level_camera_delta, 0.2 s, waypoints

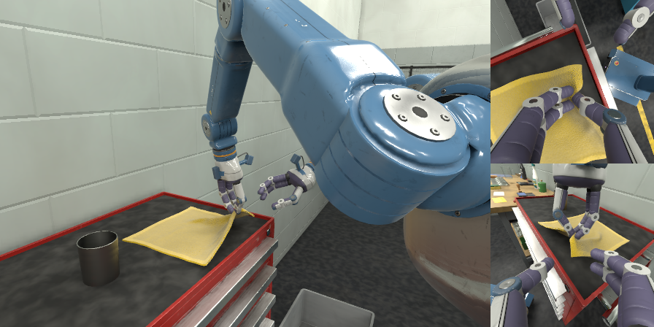R 75 303 801, -83 44 -35, -45 -14 88, 54, tips 0 -36 145, 12 35 146, -12 35 146. L -22 315 763, 17 98 12, 57 0 -82, 0, tips 0 8 146, 12 -6 147, -12 -3 146. Camera 389, 0 24 97, 100 -1 0

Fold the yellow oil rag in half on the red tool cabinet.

R490485505510498505501t500500500i500500500m500500500 L485485510500472501500t500472482i500524487m500521488
